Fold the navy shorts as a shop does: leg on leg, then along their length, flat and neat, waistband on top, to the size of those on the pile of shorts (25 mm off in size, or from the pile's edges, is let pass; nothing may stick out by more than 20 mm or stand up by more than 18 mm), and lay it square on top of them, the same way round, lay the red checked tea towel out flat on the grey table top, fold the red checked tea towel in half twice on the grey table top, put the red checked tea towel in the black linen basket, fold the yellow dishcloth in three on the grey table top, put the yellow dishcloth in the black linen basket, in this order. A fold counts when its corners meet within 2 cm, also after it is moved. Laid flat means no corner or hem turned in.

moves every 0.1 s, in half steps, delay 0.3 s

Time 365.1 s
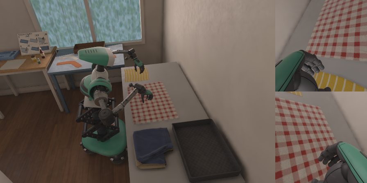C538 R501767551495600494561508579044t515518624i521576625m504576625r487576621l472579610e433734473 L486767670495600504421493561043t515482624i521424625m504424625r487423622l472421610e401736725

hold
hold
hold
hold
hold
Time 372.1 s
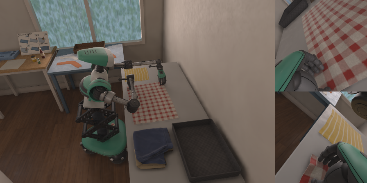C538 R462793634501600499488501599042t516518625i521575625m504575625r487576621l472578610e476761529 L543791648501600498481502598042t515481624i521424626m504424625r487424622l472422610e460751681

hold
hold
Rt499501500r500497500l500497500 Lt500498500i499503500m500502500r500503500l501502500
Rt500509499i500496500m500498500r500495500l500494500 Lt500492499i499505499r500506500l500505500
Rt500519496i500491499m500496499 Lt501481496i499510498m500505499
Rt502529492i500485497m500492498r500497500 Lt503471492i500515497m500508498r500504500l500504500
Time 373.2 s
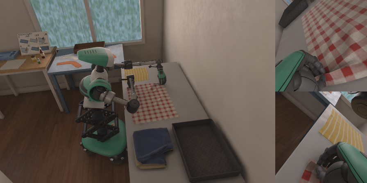C538 R462793634500600499488501599002t517546617i521561622m504566623r487569621l472571610e475761529 L543792648501600498481502598002t518454617i521438623m504434623r487431622l472429610e459752681

R500508500500500500500t500509497i499491498m500495500r500496500l500496500 L499510502500500500500t500492497i499510497m500505499r500505500l501505500
Rt500510496i499490497m500496500r500497500l500496500 L500508503t500489496i500511497m501506499
R501508498500500500500t501511496i500489497m500497500r500497500
Rt501512494i500488496m500497499r500497500l500497500 L502510501500500500500t501488495i500513496m501506498r500502500l500502500
R503508500500500500500m500497499 Lt500487494m500507498r500502500l500503500
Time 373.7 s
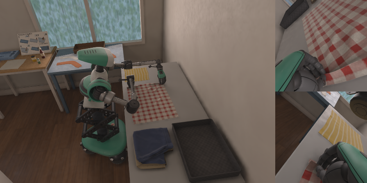C538 R462793634500600501488499599000t517547619i520560623m504559623r487561621l472563610e475761528 L542792648501600496481504598000t517454619i520439624m504439624r487440622l473438610e459752681

Rt501513494i499487496m500497499r500498500 L500510503499500502500t500486494r500502500
R500506500l500499500 Li499514495
Lm500507497r500501500
R503508500t501514494i500486496m500497500r500499500l500498500 Lt500486493i499515495m500508497r500501500l500501500
Ri500486495
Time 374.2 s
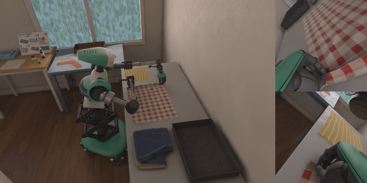C538 R462793634500600502488498599000t517547619i520560624m504556623r487557622l472559610e475762528 L543792648501600495481505598000t518454620i521439625m504440625r487443622l473441610e459752681

Rt501515493i500485495m500497499r500498500 Lt501485493r500501500
Rt501516493m500497499l500499500 Li499516495r500501500l500501500
Rm500497499l500499500 L500508503m501507497r500501500
R500508500499500502500t501516492i499484494m500497499r500499500 Lt501484492i499516494r500501500
Rt501517492m500496499r500498500l500498500 Lt501483492m501507497r500502500l500501500
hold
Lr500501500
Ri499483494 L502510501i500517494m500508497
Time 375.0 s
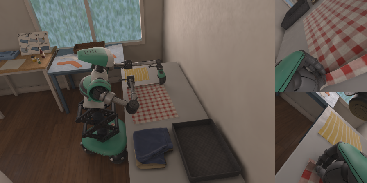C538 R462793634500600502488498599000t517547620i521560625m504555623r487554622l472557610e475762528 L543792648501600495481505598000t518454620i521440625m504442624r487445622l473443610e459752681

Rt501517491m501496498 L502508501
R502500497 L503502500l500501500
R502490494t501518491r500499500l500499500 L502492497503498500500t500482492r500501500
R502474490500498500500i499482493 L501476491m501507497
R502462487 L502462487503498500500i498517493l500501500
R503456482503500500500 L504454481503498500500t500482491i498518493r500501500
R502458480506500499500 L503458478504498501500l500501500
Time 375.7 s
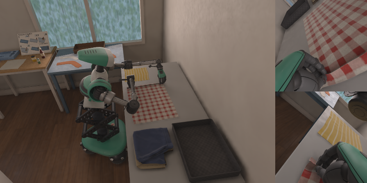C538 R462790633499600502487498599000t517547621i521560626m504554624r487552622l472554610e475761527 L543790647501600496480504598000t518453621i522440626m504445624r487447622l473445610e459752682

R505460476504500501500 L505460476
R506462475504500501500 L506462475503496500500m500505498
R507464473504500501500 L508462474503496500500
R505464472504500501500 L508464471504496501500
R506466467506500502500 L507466469504496501500t501482491r500501500l500501500
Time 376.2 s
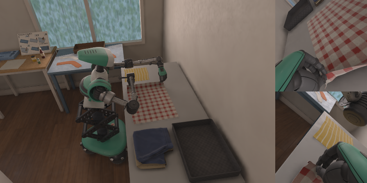C538 R464779628500600506487494599000t517547621i521560626m504554624r487552622l472554610e475757521 L544778641501600499478501598000t518453621i523440626m504447623r487448622l472446610e462746679

R507470466506500502500 L507470466504496501500i497518493
R508472464504500501500 L508472464
R508474464504500501500 L509474463502496501500i497518493m501503499r500501500
R507480469504500501500 L509480470503496500500l500501500
R506488477 L506486477503498500500
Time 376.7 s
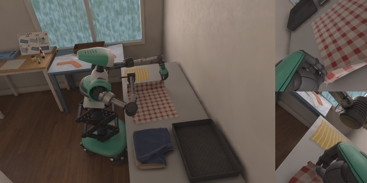C538 R466772620499599511488489599000t517547621i521560626m504554624r487552622l472554610e473755514 L546771634500600502475498597000t515448619i522441626m504449622r487449622l472447610e464742674

R504494488 L502492487
hold
L500500500
hold
hold
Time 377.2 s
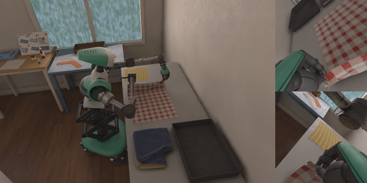C538 R467768614499599513488487598000t517547621i521560626m504554624r487552622l472554610e470754507 L548767628499600504473496596000t515448619i522441626m505449623r487450622l472448610e467737668

hold
hold
hold
hold
hold
